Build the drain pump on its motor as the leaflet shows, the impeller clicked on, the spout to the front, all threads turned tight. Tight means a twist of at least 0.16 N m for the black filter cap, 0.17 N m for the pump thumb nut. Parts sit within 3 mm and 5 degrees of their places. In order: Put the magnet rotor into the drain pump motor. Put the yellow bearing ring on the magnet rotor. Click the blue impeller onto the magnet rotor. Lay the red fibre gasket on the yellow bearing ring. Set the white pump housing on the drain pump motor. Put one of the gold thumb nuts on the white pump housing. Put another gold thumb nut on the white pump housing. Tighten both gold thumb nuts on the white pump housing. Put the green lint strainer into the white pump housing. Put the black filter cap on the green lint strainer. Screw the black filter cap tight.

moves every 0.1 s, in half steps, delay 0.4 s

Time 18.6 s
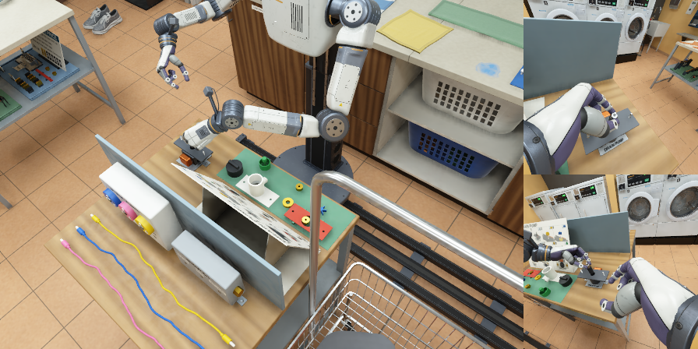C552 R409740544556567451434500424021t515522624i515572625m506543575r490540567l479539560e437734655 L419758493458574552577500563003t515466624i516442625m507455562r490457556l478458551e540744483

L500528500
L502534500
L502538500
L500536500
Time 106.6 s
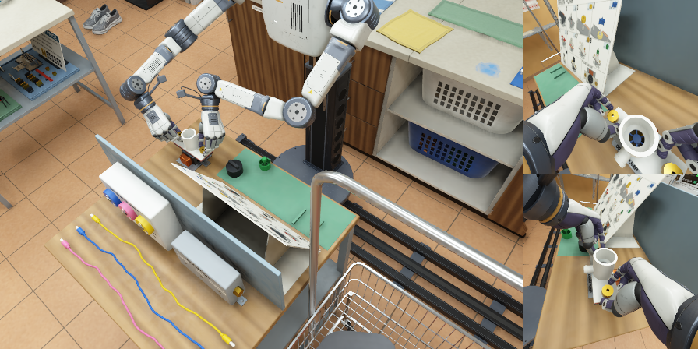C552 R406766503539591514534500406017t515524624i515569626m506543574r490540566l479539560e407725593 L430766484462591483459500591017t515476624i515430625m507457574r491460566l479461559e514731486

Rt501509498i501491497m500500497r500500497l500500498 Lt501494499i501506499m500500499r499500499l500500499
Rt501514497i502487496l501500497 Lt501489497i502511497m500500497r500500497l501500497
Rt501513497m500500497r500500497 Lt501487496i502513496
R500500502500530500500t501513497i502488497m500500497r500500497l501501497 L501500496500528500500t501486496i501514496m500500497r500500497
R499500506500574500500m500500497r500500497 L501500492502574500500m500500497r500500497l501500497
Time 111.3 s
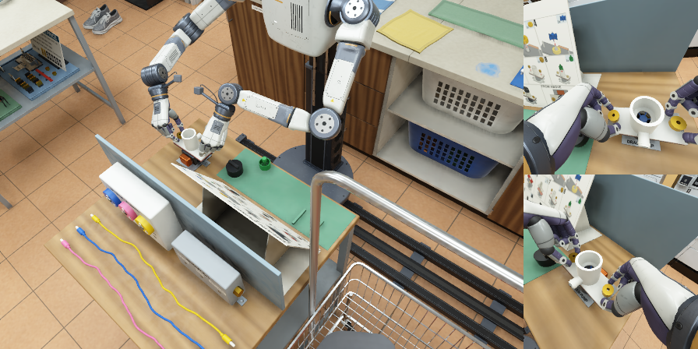C552 R406767504540591493480501402018t515524624i515570625m507543574r490541564l479539559e410730610 L431765484457590507513499599017t514475624i515431625m507457567r490459558l478459552e531733475

Lr500500502
Lm500499502r500500502
Rt501505500i500495500 Lt501496500i500505500r500500503
hold
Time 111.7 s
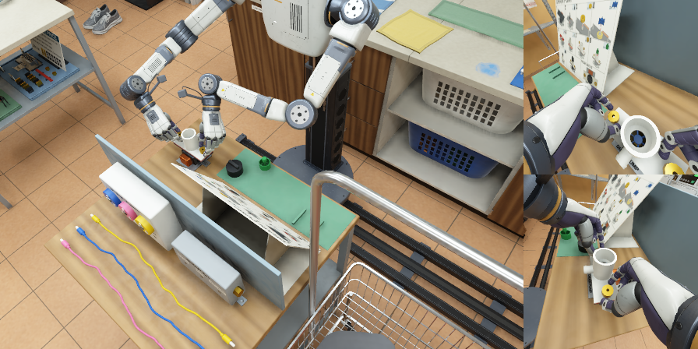C552 R406766503540591514534500406018t515524624i515570625m507543574r490540566l479539560e408726593 L430766484461590483459500591018t514476624i515430625m506457572r490460562l479461558e516734488

Li500505500
Rt500504500i500496500 Lt500497500i500504500
Rt500503499i500496499 Lt500497500
Rt501508498i501491498m500500497r500500497l500500498 Lt499500500
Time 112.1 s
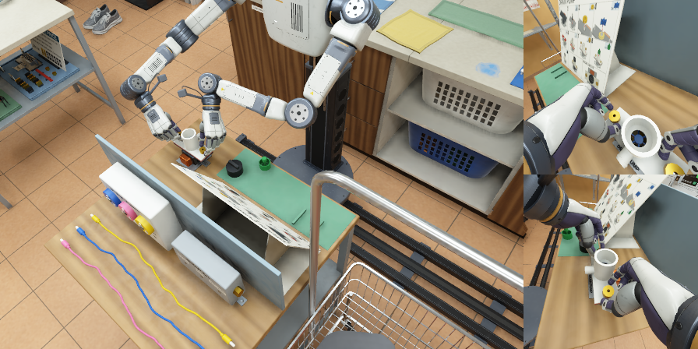C552 R407766503539591514534500406017t515524624i515569625m507543574r490540566l479539560e408726593 L431765484461591482459500591017t515475624i515430625m506456574r490460565l479461559e515734488

Rt501513496i502487495l501500497 Lt500495499i501507498m500500499r500500499l500500499
Ri502488496m500500497r500500497 Lt501490497i502512496m500500497r500500497l500500497
R500500500500514500500t501514496i502487496m500500497r500500497l501501497 L500500498500514500500t501487496i502514495l501500497
R497502504500556500500m500500497r500500497 L501500494500556500500t501486496i502514496m500500497r500500497
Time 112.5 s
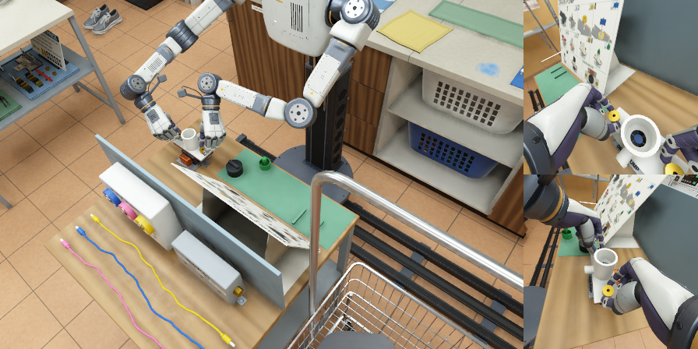C552 R407766503539591514534500406010t515528624i515564625m507543574r490540565l479539559e408726593 L431765484461591483459500591011t515472624i515435626m506456574r490460566l479461559e515734488

R499502508500594500500m500500497r500500497l500500498e517534608 L501500492500594500500m500500497r500500497l501499497e591486411
R503500509500606500500m500500497r500500497l500500498e547560601 L502500490502608500500m500500497e600472402
R503500509498606500500e563568575 L499500492502606500500m500500497r500500497e593460413
R503502507498604500500t503513497m500500497r500501497l500501498e567564549 L497500491502604500500m500500497r500499497l500500498e580452428
R503502507498604500500 L495502493500604500500e563440435
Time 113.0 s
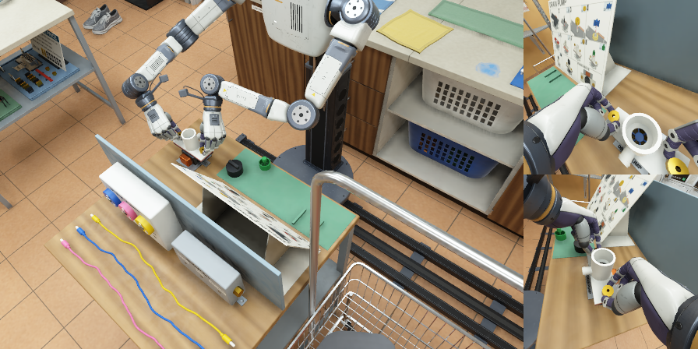C552 R406766503541591508519500402009t515529624i516562625m507544570r490540561l479540556e408727598 L431766484460591489474500597009t515471624i515437625m507456571r490460563l479461557e520734484

R505500505498600500500m500500497l500501498 L495502495502600500500m500500497r500499497l500500498
R503500505498588500500 L496500497502588500500
R504500503500574500500m500501498r499501499 L496500497502574500500t501488497m500500497r500499498l500499499
R504500503500568500500 L496500499502566500500
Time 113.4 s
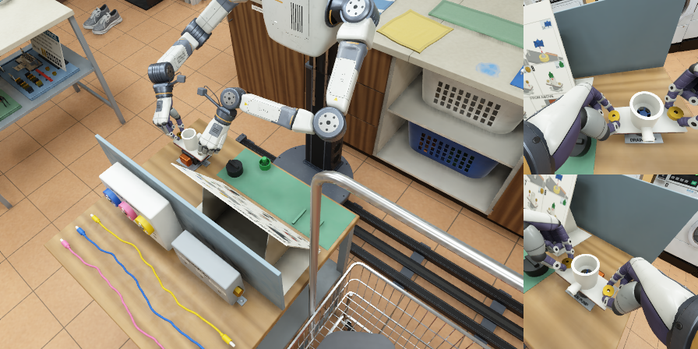C552 R407766504536591478448500415009t514529624i515563625m507544566r491540558l479540553e419739615 L431766483463591519546500589009t515471624i515437625m507456568r490460560l479460554e538726466

R504500503500566500500 L494500497502564500500
R504500501500566500500t503514496r500502499l500501499 L494502499502564500500m500499499r500499499l500499499
R504500501502566500500e551520431 L494500499500564500500
R504500499502564500500e531508434 L494500501500564500500
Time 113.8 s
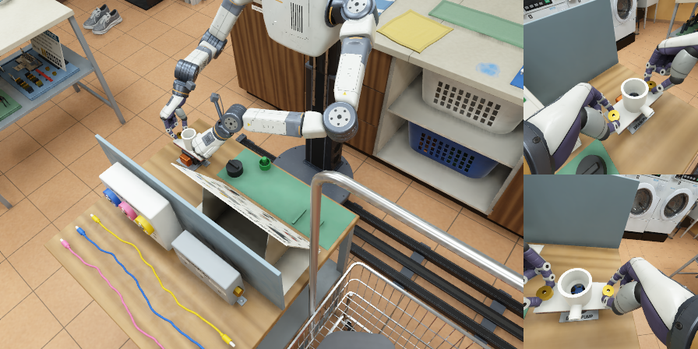C552 R407766504516590461408500461009t515529624i515563625m507544564r490541557l478541552e433750611 L430766483482591537589499545009t515470624i515436625m507456565r490459557l479460552e542714457

R504500499500552500500e506498448 L496500501502554502500
R502498500500530500500 L498500502502530502500t500489497i502513496e473514518
hold
Li502512496
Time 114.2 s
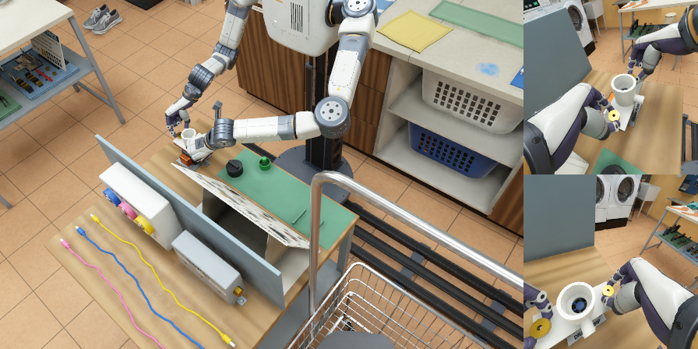C552 R407766504500590457400500500010t515529624i515563625m507545563r490543556l478542551e446756599 L430766483498591542600499507010t516470624i515436625m507455563r490458556l478459551e535710458

hold
hold
Lt501488496i502513496
Lt501487496i502514496
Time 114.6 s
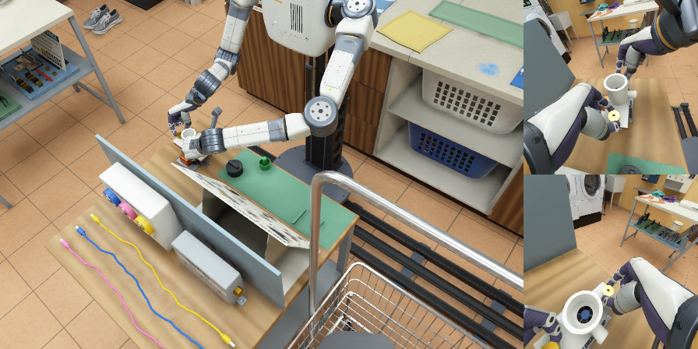C552 R407766504487590459405500530010t515529624i515563625m507545563r490543556l478542551e447756592 L430766483510590542597500477010t515471624i515437625m507455563r490457556l478458551e529712461

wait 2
R498498502500480500500t502508498i501493498 L502500500500482500500t500493498i501508498
R496498501500460500500t500501500i500499500 L504500501500460500500t500499500i500501500
R496498501500446500500t500498500i500502500e456486560 L506500499498446500500t500502500i500498500
R496498499500440500500t499497500i500504500 L506500501498440498500t501504500i500496500e548494481
R496500499500436500500t499497500i500504500 L506502501500436500500t501504500
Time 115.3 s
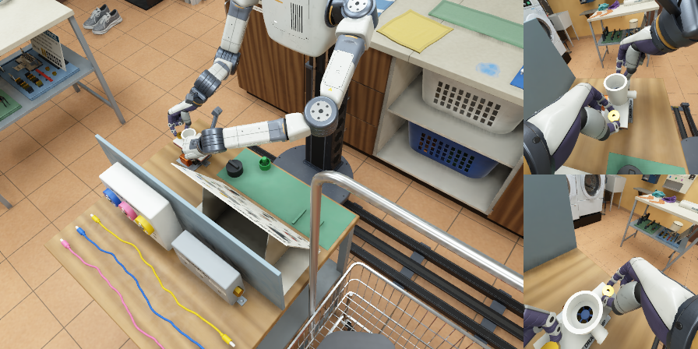C552 R407766504488590459404500529010t515529624i515563625m507545563r490543556l478542551e447756592 L429766483509591541598500478010t515471624i515437625m507455563r490457556l478458551e529712461

R496500499500434500500 L506502503502434500500
R496500499500432500500 L506500503502434500500t500501500i500498500m500500501r500500501l500500501
R496500497500430500500i500502500m500499505r500498504l500498503 L504498503500430500500m500501505r500502503l501502502
R496502497500426498500m500498507l500499504 L504500503500426500500t500501500m500501507r500503503l501502505
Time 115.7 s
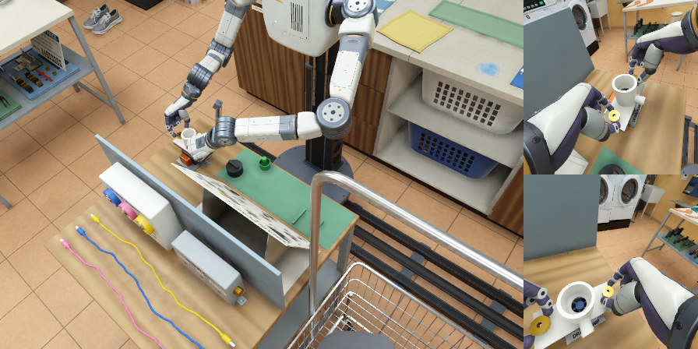C552 R407766504503591458400499491015t515526624i515566625m507545563r490543556l478542551e439754603 L430766483494591541599499517015t515473624i515433625m507455563r490457556l478458551e537711457

R497502495500414498500m499499509r500498507l500499504 L502500502500416500500m500501505r500502503
R495502495500406500500r500500504l500499502 L501500504500406500500r500502503e457560554
R493500495500402500500m499501504r500500503l501498504 L501500506498400500500m499500502r500499504l500500503
R495500493500402498500r500500502l501499504 L501500506498400500500r500499504l500500504e420544570
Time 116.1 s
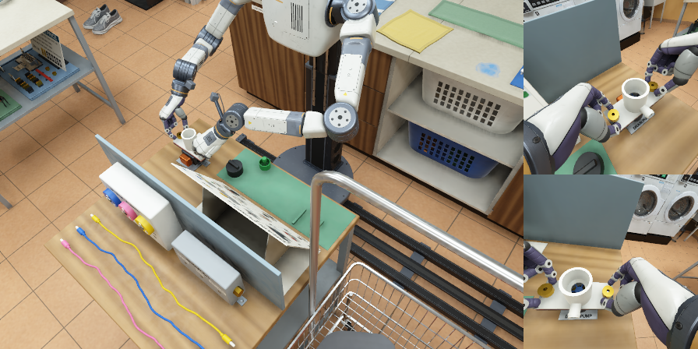C552 R407766504522591465416499446017t515524625i515569625m507544565r490542557l478541552e428746614 L431766484475591534580499560017t515475624i515431625m507456566r490459558l478460552e543716458

R497500491500400498500r500500502l501499504 L499502506498398500500m500500502r500499503
R502498490498392498500m500500501r500500502 L499502508498392498500m500500502r500500502e396524595
R501496492498406500500r500500502 L498502510500406498500m500500502r500500502e407512589
R503496496498448500500 L499502508500448498500m500500502
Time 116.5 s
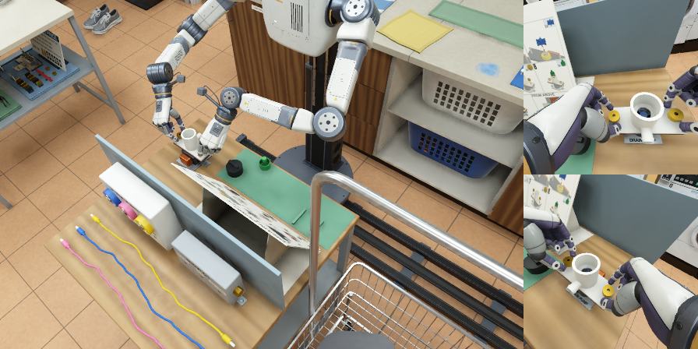C552 R406766504539591487467501406018t515524625i515570625m506543573r490541563l478539557e414734614 L431765484459591512527499596018t515476624i515430625m506456570r490460562l479461557e536728468

R502498500r500499501 L502502502498482498500m500500502
Lm500500502
hold
R500502500500500500500
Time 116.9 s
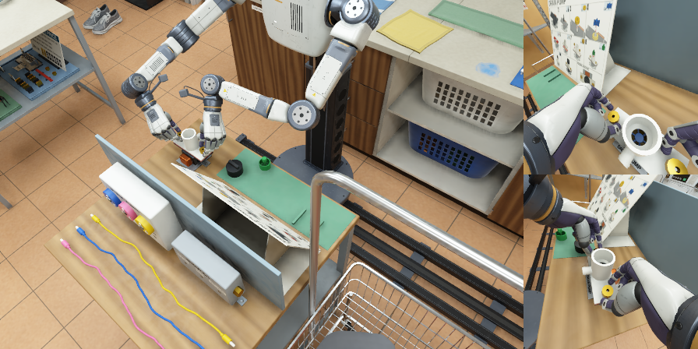C552 R406766503540591513532500405018t515524625i515570625m506543574r490541565l479539560e409727595 L430766484460590484462499592018t515476624i515430626m506456572r490460565l479461559e518733485

hold
L498500500
L498500500
L498500500
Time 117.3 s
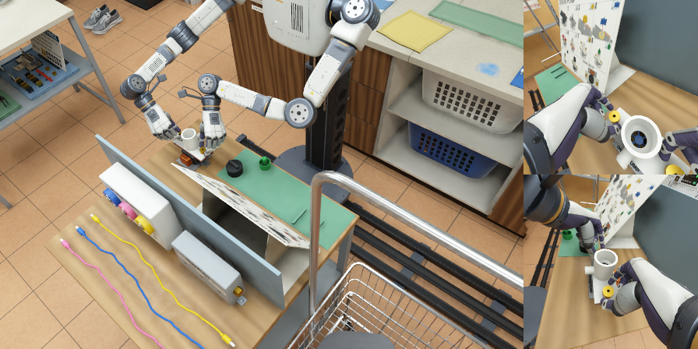C552 R407765503539591514534500406018t515524625i515570625m506543574r490540566l479539560e408726593 L431766484461591482459500591017t515476624i515430626m506457574r490460566l479461559e515733488

hold
hold
Rt500506500i500495500 Lt500497501i500505500
hold
